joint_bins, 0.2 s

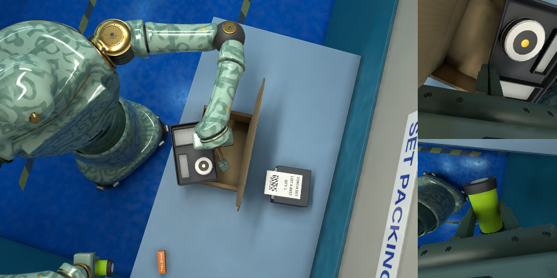R joints 91 53 -77 108 -136 117 -33, 502 -259 79, 0 0 -100, 74 -67 1, 43. L joints 98 55 -76 114 137 -127 68, 475 260 142, 0 1 -100, -57 -82 0, 2. Torso joints 227. Base. Camera 614 130 1241, -14 12 -98, 68 73 -1

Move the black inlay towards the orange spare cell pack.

128 128 128 128 128 128 128 89 131 99 121 103 118 134 147 0 128 128 128 128
